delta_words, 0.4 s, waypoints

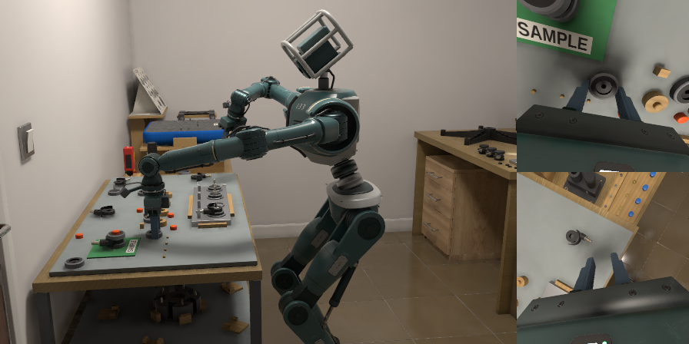R -137 411 2187, -30 91 29, 70 0 72, 30. L -317 555 1517, 0 100 0, -10 0 100, 48. Base. Camera 585, 0 24 97, 100 2 0

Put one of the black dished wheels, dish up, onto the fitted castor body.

R right 0 L right 8 up 32 away 6 close 10
